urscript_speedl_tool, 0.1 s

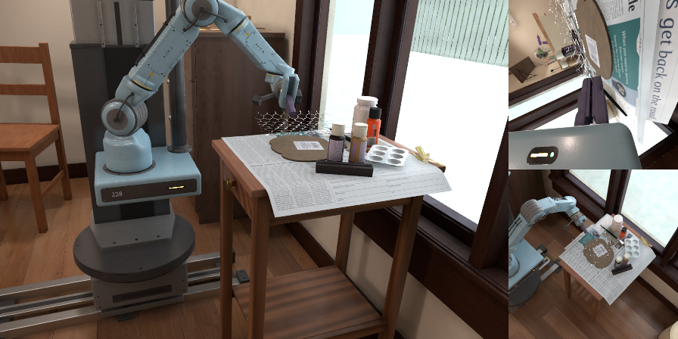R 119 289 1143, 15 41 -90, -8 91 40, 1. Base. Camera 833, 1 38 92, 100 -3 0

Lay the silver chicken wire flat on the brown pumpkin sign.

speedl(in_tool([-0.010, -0.013, 0.060, 0.00, 0.00, 0.00]), a=5)
rq_move(255)
set_base([0.000, 0.000, 0.00])
